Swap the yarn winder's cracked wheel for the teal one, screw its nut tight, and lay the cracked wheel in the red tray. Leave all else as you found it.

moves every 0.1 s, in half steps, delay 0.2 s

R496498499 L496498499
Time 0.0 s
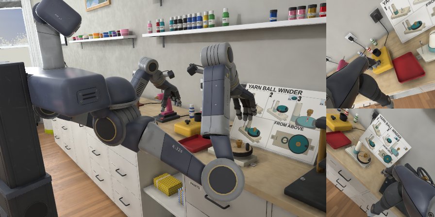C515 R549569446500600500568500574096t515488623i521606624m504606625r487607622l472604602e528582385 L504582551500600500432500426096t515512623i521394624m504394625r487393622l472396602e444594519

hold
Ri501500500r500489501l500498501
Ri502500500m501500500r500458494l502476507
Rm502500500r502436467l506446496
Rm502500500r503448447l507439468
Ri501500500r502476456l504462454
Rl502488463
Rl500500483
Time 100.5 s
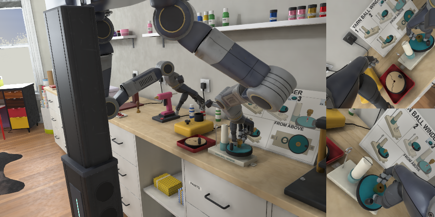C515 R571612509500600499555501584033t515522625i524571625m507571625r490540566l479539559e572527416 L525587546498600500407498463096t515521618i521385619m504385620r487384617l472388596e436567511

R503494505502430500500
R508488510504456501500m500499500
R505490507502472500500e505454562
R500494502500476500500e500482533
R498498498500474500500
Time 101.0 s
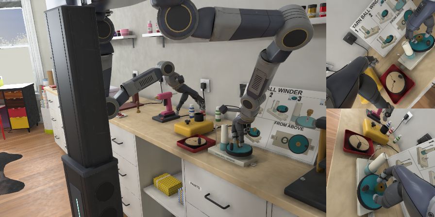C515 R572612509500600500493500600034t515522625i524571625m506571625r490540566l479539560e583498437 L525587546498600500407498463096t515521618i521385619m504385620r487384617l472388596e436567511

R500498500500474500500e498492520
R500500502500474500500
R498500502500474500500e499506516
R496500501500462500500
R497496504500430500500e494518529
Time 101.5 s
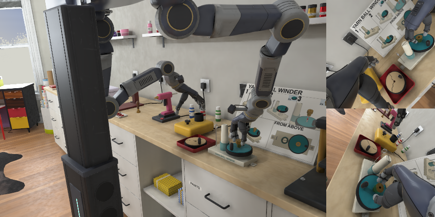C515 R572612509500600500468500595033t515522625i524571625m506571625r490540566l479539560e582497442 L525587546498600500407498463096t515521618i521385619m504385620r487384617l472388596e436567511

R499496504500404498500e491540529
R498500498500396500500e485562536
R496500497500394500500e477568545
R498500498498394500500e467568559
R496500497498396500500
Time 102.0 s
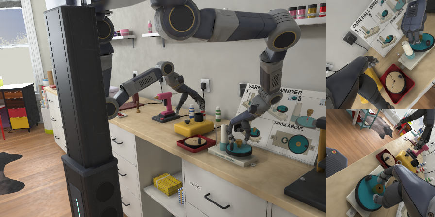C515 R572611509500600501416500554033t515522625i524571625m506571625r490540566l479539560e581504448 L525587546498600500407498463096t515521618i521385619m504385620r487384617l472388596e436567511

R494500497498396500500
R494498501500410500500
R496496501500452500500
R496498499500486500500
hold
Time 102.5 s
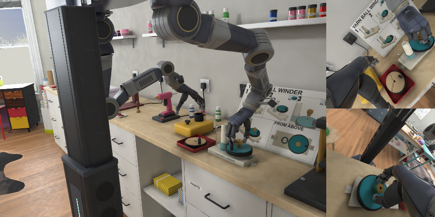C515 R572612509500600500408500462033t515522625i524571625m506571625r490540566l479539560e571515468 L525587546498600500407498463096t515521618i521385619m504385620r487384617l472388596e436567511

hold
hold
hold
hold
hold
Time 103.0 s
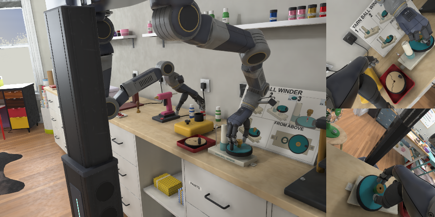C515 R572612509500600500410500456033t515522625i524571625m506571625r490540566l479539560e570515470 L525587546498600500407498463096t515521618i521385619m504385620r487384617l472388596e436567511

hold
R498500500500502500500t500503500i500499500m500498500
R498500500500504500500t500505500i500496500m500495500
R496498499500506500500t500505500
R496498497500510498500t500505500i500496500m500495500
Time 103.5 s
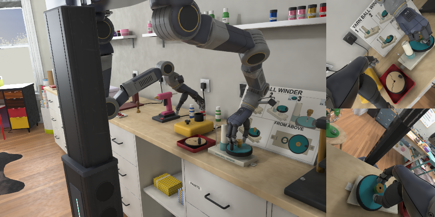C515 R572612509500600500410500457031t515524624i524570625m506570625r490540566l479539560e570515470 L525587546498600500407498463096t515521618i521385619m504385620r487384617l472388596e436567511

R498498498500516498500t500502500i500496500m500495500
R498498498500528500500t500500499i500496500
R498498498500560500500t500502499i500501500m500500499
R498498498500592500500t501509498i499499499m500497498r500500499l500500499
R498498498502604500500t502516497i499496499m500495498r500500497l500500497
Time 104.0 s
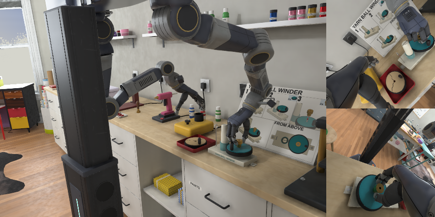C515 R572612509501600499401500485023t515526624i524565625m506564625r490540566l479539560e574514462 L525587546498600499407498463096t515521618i521385619m504385620r487384617l472388596e436567511

R498498498502606500500t503519495i499493498m499493497
R496498497500608500500t503517495m499492497r500500497l501500497
R494498497500608500500i499492498m499491497r500500497l501501497
R494496499502606500500
R494498499502602500500r500500497l500500498
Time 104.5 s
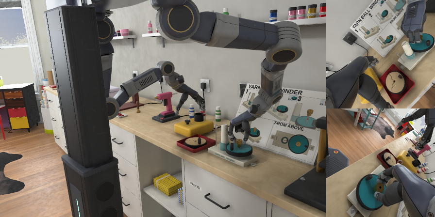C515 R572612509500600499435501576019t514530624i523565625m506564625r490540562l479539556e581510435 L525587546498600500407498463096t515521618i521385619m504385620r487384617l472388596e436567511

R494498501500586500500m500492497r500500497l500500498
R494496501500566500500
R494496501500556500500
R495496503502558500500r499501498l500501499e500476545
R495496503502576498500e497506526
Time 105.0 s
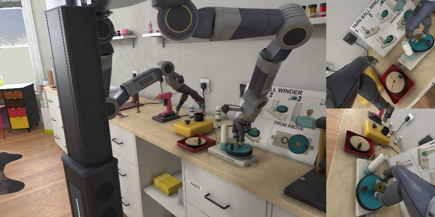C515 R572612509499600500505500600019t514530624i523564625m506563625r491540558l479540553e583499437 L526587546497600500407498463096t515521618i521385619m504385620r487384617l472388596e436567511

R495496503500594498500e496540501
R496498501498602500500t504519495m500494498r500501499l500501499e487588473
R496498501498604500500e469628462
R498498502496606499500
R498498502498606500500r500502499
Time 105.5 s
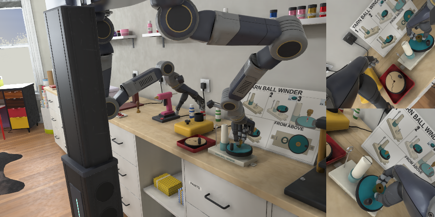C515 R572612509499600501573499568019t513529624i523563625m506562625r490541557l478541552e581508436 L525587546498600500407498463096t515521618i521385619m504385620r487384617l472388596e436567511

R498498502498606500500e455578555
R498498502498608500500
R498498502498608498500e453552568
R498498500500606498500
R500498500500606500500e459524568
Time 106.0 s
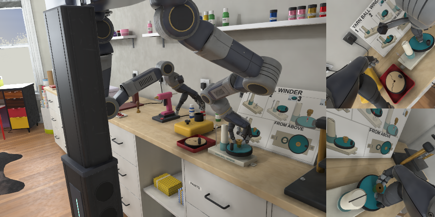C515 R572612509500600500593501464019t513529624i523564625m506562625r490543556l478541551e567537447 L525587546498600500407498463096t515521618i521385619m504385620r487384617l472388596e436567511

R500498500500606500500
R500498500498606500500e470502562
R500498500498602500500
R498498500500574500500
R498498498500544500500
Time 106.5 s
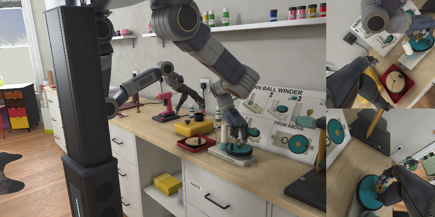C515 R572612509500600500520500402019t514529624i524564625m506563625r490543556l478541551e557540463 L525587546498600500407498463096t515521618i521385619m504385620r487384617l472388596e436567511

R500498498500532500500
R500496498500530500500
R500496498502528498500e488504508
R500496500502528498500e470520509
R500496498500530500500e456528516
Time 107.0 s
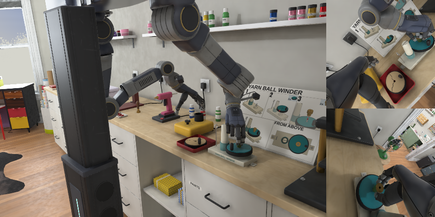C515 R572612509500600500485500401019t514530624i524564625m506563625r490543556l478541551e555540467 L525587546498600500407498463096t515521618i521385619m504385620r487384617l472388596e436567511

R499498496498520500500t503516495m500492496e467518514
hold
R499498496500502498500
Rt503516495
Rt503514496i499494498m500494497
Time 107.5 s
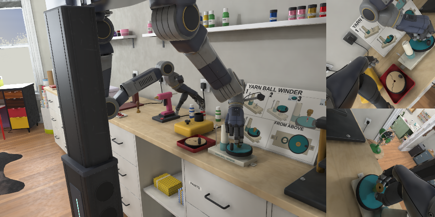C515 R572612509500600500471500404019t514530624i524564625m506563625r490543556l478541551e549545469 L525587546498600499407498463096t515521618i521385619m504385620r487384617l472388596e436567511

R498498498500496500500t501506498i500498499m500497499
R498498498500492500500t500501500i500501500m500501500
R498498498500482500500t500499500i500502500m500502500
R498498498500470500500t500498500i500503500m500503500
R498500498500444500500t500497500i500504500m500504500
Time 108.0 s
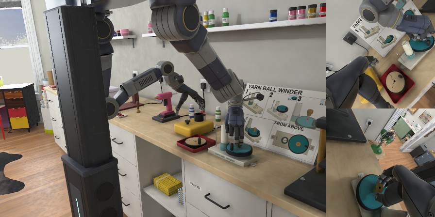C515 R572612509501600500477500403022t514528625i524565625m506564625r490543556l478541551e548545468 L525587546498600499407498463096t515521618i521385619m504385620r487384617l472388596e436567511

R500500498500414500500t501494499i500505500m500506500r500499502l500499502
R498498498500400500500t501496500r500498506l500499503
R496498497500396500500r500499504l501497504
R498500498500394500500r500497504l501499505e510520425
R498500500500394500500r500498504
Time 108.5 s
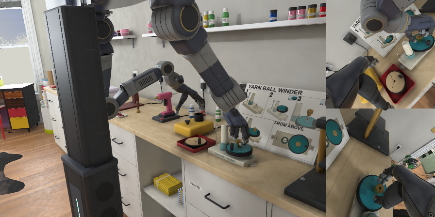C515 R572612509500600500544500410033t514522624i524571625m507570625r490541560l478540553e548550460 L525587546498600499407498463096t515521618i521385619m504385620r487384617l472388596e436567511

R498500500500394500500e513508411
R498500500500396500500l500500502e520498404
R498498498500396500500r500500502
R498498498500394500500r500501501e538466405
R498500498500394500500r500501501l500500501
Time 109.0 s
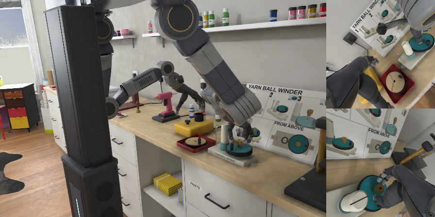C515 R572612509500600500600500501034t514522625i524571625m507571625r490539565l479539559e552553430 L525587546498600499407498463096t515521618i521385619m504385620r487384617l472388596e436567511

R496502497500396500500r500501501e566422431
R496500497500396500500
R498500498500394502500e586374488
R500500498500400502500
R502498498500408500500
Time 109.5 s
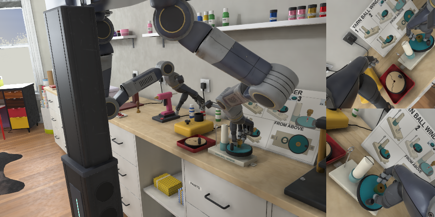C515 R571612509500600499560500580033t515523624i524571625m507571625r490540566l478539560e566537415 L525587546498600500407498463096t515521618i521385619m504385620r487384617l472388596e436567511

R504496503502422500500
R507490507502448500500
R504490509502466500500e507442572
R499494504502472500500e500474543
R498498498500472500500e499490528
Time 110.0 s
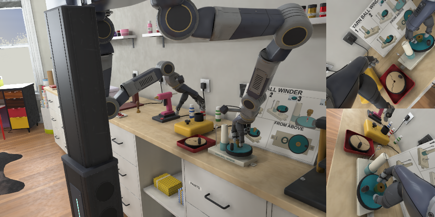C515 R572612509500600500490500599034t515523624i524571625m507571625r490540566l478539560e583499438 L525587546498600500407498463096t515521618i521385619m504385620r487384617l472388596e436567511

R500498500500472500500e499500518
R500500500500472500500
R498500502500470500500e498504520
R497498504500446500500e495510526 Le502498500
R497496504500414500500e492528531
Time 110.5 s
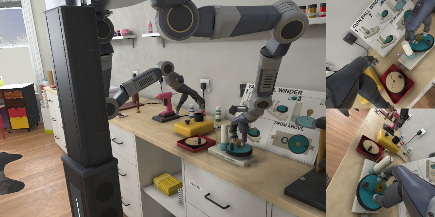C515 R572612509500600500466500594034t515523624i524571625m507571625r490540566l478539560e583497442 L525587546498600500407498463096t515521618i521385619m504385620r487384617l472388596e436567511

R498498502500398500500e487552536
R496500497498396500500e481564537
R498498498498396500500e472568552
R498500498498394500500e462562570
R496500497500394500500
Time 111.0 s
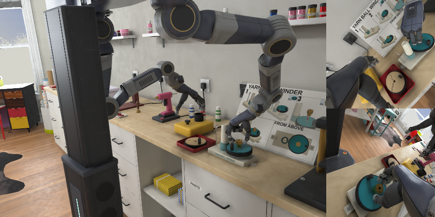C515 R572612509500600500404500526034t515523624i524571625m507571625r490540566l478539560e578510453 L525587546498600500407498463096t515521618i521385619m504385620r487384617l472388596e436567511

R494498499500396500500
R494498501500430500500
R494498501500474500500
R496498497500494500500
hold
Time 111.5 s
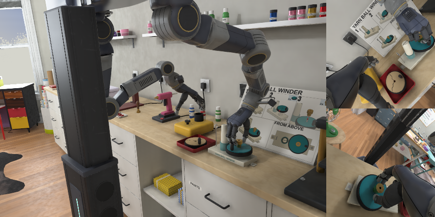C515 R572612509500600500410500457034t515523624i524571625m507571625r490540566l478539560e570515469 L525587546498600499407498463096t515521618i521385619m504385620r487384617l472388596e436567511

Rt500503500i500499501m500498501
R498498502500502500500t500505500i500491501m500496501
R496498501500504500500t500505500i500494500m500495500
R496500499500506500500t500505500i500493500m500494500
R498498498500510500500t500501499i500498499m500499499
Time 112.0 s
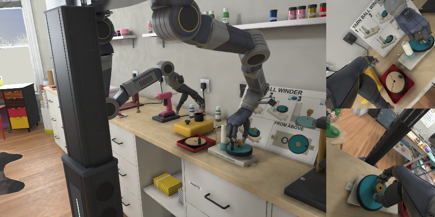C515 R572612509500600500410500457025t515526625i524565626m507568626r490540566l478539560e570516469 L525587546498600500407498463096t515521618i521385619m504385620r487384617l472388596e436567511

R498498498500516500500t501507498i499495499m500498499r500500499l501500499
R498498498500524498500t502513497i499493498m500496498r500500497l501500497
R496498497500552498500t502516496i499492498m499494498
R496498499502586500500t501511497i499494498m499496498r500500497
R496498499502602500500i499494498m500495498r500500497l500500498
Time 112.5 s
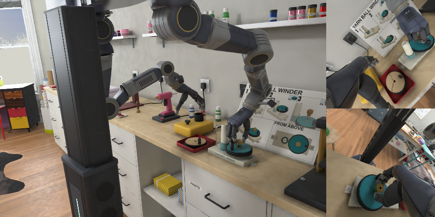C515 R572612509501600499402501481020t515529624i524563625m506565625r490540564l479539557e573515463 L525587546498600499407498463096t515521618i521385619m504385620r487384617l472388596e436567511

R496498499500606500500m500496499l501500498
R498498500500606500500t502511497r500500497l501501498
R498498500502606500500t503512497i499494498r500500497l500501498
R498498500502606500500t503514497i499493498m500494498l500500498
R498498502500606500500t503515496i498492498m500493498r500501497l500500498
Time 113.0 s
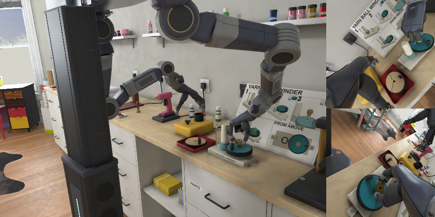C515 R572612509500600499431501573020t514529624i524562625m506565625r491540560l479540554e581511435 L525587546498600500407498463096t515521618i521385619m504385620r487384617l472388596e436567511

R498498502500590500500t503516496l500501498
R498498500500568498500m500493497
R498498502500558498500i499491497r499501499l500501499
R499498504502558498500e500476543
R499496504502572498500e497502526
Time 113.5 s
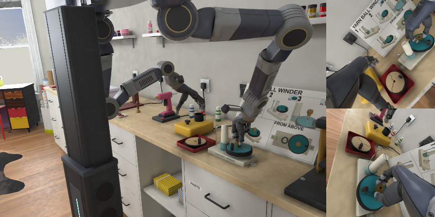C515 R572612509499600500503500600019t514529624i524562625m507564625r490541557l479541552e583499437 L525587546498600500407498463096t515521618i521385619m504385620r487384617l472388596e436567511

R500496502500588498500r500502499e497530507
R500498500498598498500e490576478
R500498500498602500500e472626456
R500498500498606500500
R500498498498606500500
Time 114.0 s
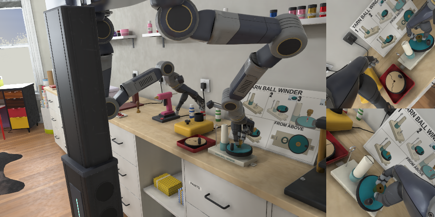C515 R572612509499600501577500564019t514529624i524562625m507564625r490543556l478541551e580514434 L525587546498600500407498463096t515521618i521385619m504385620r487384617l472388596e436567511

R500498500498606500500e456580551
R500498500498606500500
R498498498498606498500e453554566
R498498498498606498500t504516495
R498498498498606500500e457526567
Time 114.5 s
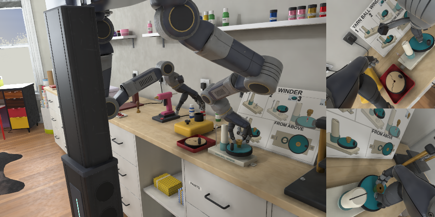C515 R572612509499600501597501478019t514529624i524562625m507564624r490543556l478541551e570534443 L525587546498600500407498463096t515521618i521385619m504385620r487384617l472388596e436567511

R498498498500606500500
R496498497500606498500e469504559
R496498497500602500500
R496498497500578500500
R496498497500548500500
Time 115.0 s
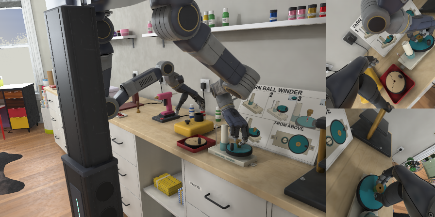C515 R572612509500600500522500403019t516529624i524562625m507564624r490543556l478541551e557540463 L525587546498600500407498463096t515521618i521385619m504385620r487384617l472388596e436567511

R496498497500532500500
R498496498500528500500
R498496500502526500500
R498496500502526498500e476516508
R498496500502528498500e457530512
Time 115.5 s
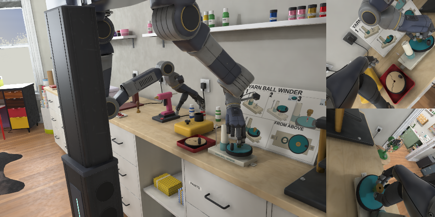C515 R572612509500600500488500401019t516529624i524562625m507564624r490543556l478541551e556540467 L525587546498600500407498463096t515521618i521385619m504385620r487384617l472388596e436567511

R498498498500520500500e461524515
R498498498500508498500
hold
Rt500516495m499494498
R498498498500498500500
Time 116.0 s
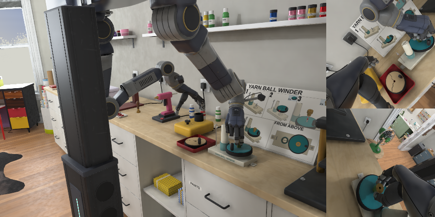C515 R572612509500600500470500405019t517529624i524562625m507564624r490543556l478541551e548545468 L525587546498600499407498463096t515521618i521385619m504385620r487384617l472388596e436567511

hold
hold
R498496500500494498500t500508498i499496499m500497499
R498498500500488498500t500499500i500499500m501500500
R498498500502476500500t500498500i500501500m500501500
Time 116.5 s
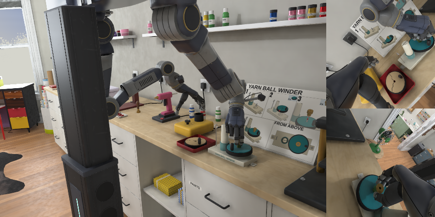C515 R572612509500600500470500405019t516528624i524562625m506563624r490543556l478541551e548544469 L525587546498600500407498463096t515521618i521385619m504385620r487384617l472388596e436567511

R498498500502462500500t500498500i500503500m500503500
R500500498502434498500t499497500i500504500m500504500
R502500498500406498500t499496500i500507500m500505500r500499502l500499502
R502498500500394498500t498497500i499506500m500504501r500496503l500499504e506524444
R500498500500394498500m500503501r500499505l500499503
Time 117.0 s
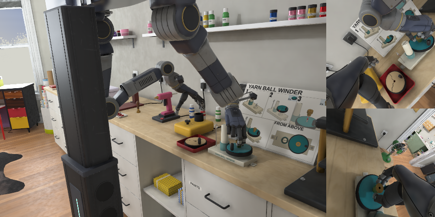C515 R572612509500600500521500402029t517524624i525567625m507567624r490543556l478541552e547549462 L525587546498600499407498463096t515521618i521385619m504385620r487384617l472388596e436567511

R498498498500394500500t499500500r500499503l501499505
R498498498500394500500m500501500r500501505e512512413
R498500500500394500500l501499504
R498500500500394500500l500500502e520494404
R498498500500394500500r500500502e532478404
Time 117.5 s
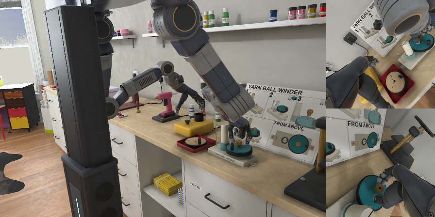C515 R572612509500600500595500467034t515522624i524571625m506570625r490541563l479539558e550554440 L525587546498600499407498463096t515521618i521385619m504385620r487384617l472388596e436567511

R498498498500396500500l500500501e546458409
R498500498500396500500e556436419
R498500498500394500500r500499501
R498500498500394500500e576394461
R498502498500396502500
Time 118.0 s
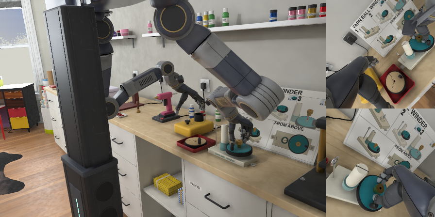C515 R572612509500600499577500564033t516523624i524571625m506571625r490541565l479539560e563540417 L525587546498600500407498463096t515521618i521385619m504385620r487384617l472388596e436567511

R500500498500404502500
R502496500502410502500
R506494503502428500500
R510490510504454499500m500499500
R502490509502468500500e503456558
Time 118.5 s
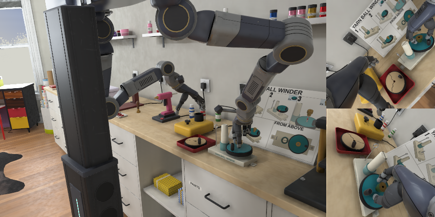C515 R571613508500600499500501600034t515523624i524571625m506571625r490540566l479539560e582503432 L526587546498600500407498463096t515521618i521385619m504385620r487384617l472388596e436567511

R498494502500470500500e500482535
R498498498498468500500e499494528
R500498500500468500500
R500500500500468500500e497500516
R497498504500448500500e495508526 Le500496500
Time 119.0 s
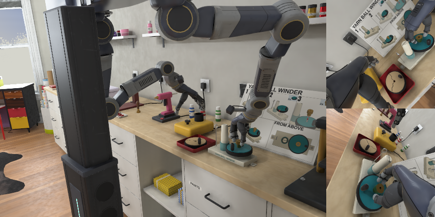C515 R572612509500600500470500595034t515523624i524571625m506571625r490540566l479539560e583497442 L525587546498600500407498463096t515521618i521385619m504385620r487384617l472388596e436568511

R495498503500416500500e493528535
R496498501500398500500e488548530
R500498500500396500500e481564535
R500500498500396500500e472568550
R498500498498394500500e463564568
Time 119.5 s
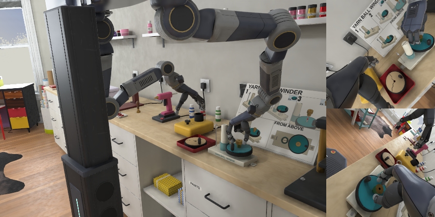C515 R572612509500600501417500555034t515523624i524571625m506571625r490540566l479539560e581503447 L525587546498600500407498463096t515521618i521385619m504385620r487384617l472388596e436567511

R496500497498394500500
R494500499498396500500
R493496503500426500500
R494496501500468500500
hold
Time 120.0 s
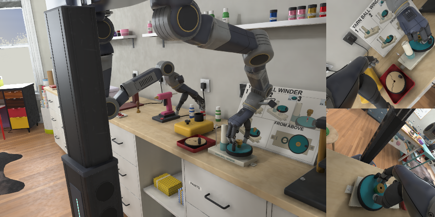C515 R572612509500600500409500459033t515523624i523571625m506571625r490540566l479539560e570516469 L525587546498600500407498463096t515521618i521385619m504385620r487384617l472388596e436567511

R498500498
hold
hold
R496498499500502500500t500502500i501499500m500498500
R496498499500504500500t500505500i500495500m500495500
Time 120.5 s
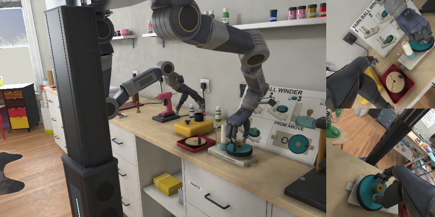C515 R572612509500600500410500456033t515523624i523571625m506571625r490540566l479539560e569516470 L525587546498600500407498463096t515521618i521385619m504385620r487384617l472388596e436567511

R498498500502506500500m500495500
R498498498502510500500t500505500i500495500m500495500
R498498498500518500500t500505500i500495500m500495500
R498498498500530500500t500503499i500499499m500499499
R496500497500560500500t501515496i499494498m500493497r500500498l500500498
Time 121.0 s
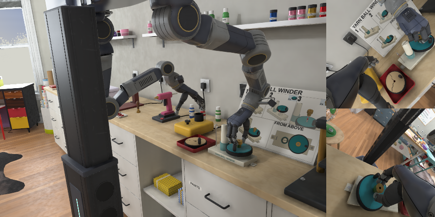C515 R572612509500600500407500464023t515527625i524565625m506565626r490540566l479539560e571516468 L525587546498600500407498463096t515521618i521385619m504385620r487384617l472388596e436567511

R498500500500590500500t503527490i498489496m499487494r500500497
R498498498500604500500t504532486i498486495m499485493l501500497
R496498497500608500500t504531487i498486495r500500497l501501497
R496498499500606500500i498484495m500484493r500500497
R496496499502606498500l501500498
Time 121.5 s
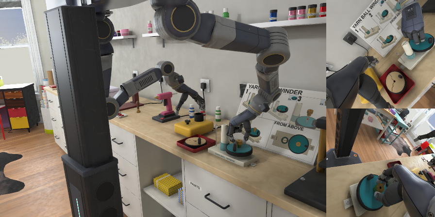C515 R572612509500600499406500534018t514531624i524564625m506564625r490540563l479539557e578514450 L525587546498600499407498463096t515521618i521385619m504385620r487384617l472388596e436567511

R496496499502608498500t505530487r500500497l500500498
R496498499500604500500
R496498501500582500500t506529488i496486495r500501497l500500498
R496498501500562500500t506527489i496487495m498485494l500501498
R496496501500554500500t506526490m498486494
